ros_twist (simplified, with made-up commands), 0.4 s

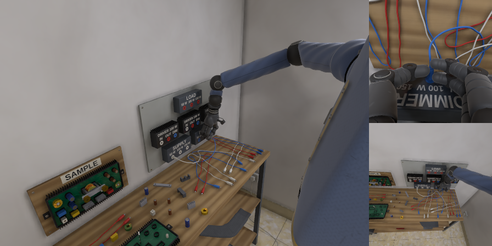R 802 -498 99, 18 -1 -98, 3 100 -1, 2, tips 0 -13 160, 15 8 160, -15 14 161. Base. Camera 113 538 750, 60 -70 -40, -77 -63 -6

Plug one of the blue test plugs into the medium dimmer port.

twist: {linear: {x: 0.022, y: 0.000, z: 0.000}, angular: {x: 0.00, y: 0.00, z: 0.00}}
gripper: {position: 0.000}
thumb: {thumb_x: 0.000, thumb_y: 0.003, thumb_z: -0.002}
index: {index_x: 0.000, index_y: -0.003, index_z: -0.003}
middle: {middle_x: 0.000, middle_y: -0.003, middle_z: -0.003}
cmd_vel: {linear: {x: -0.001, y: 0.000}, angular: {z: -0.002}}
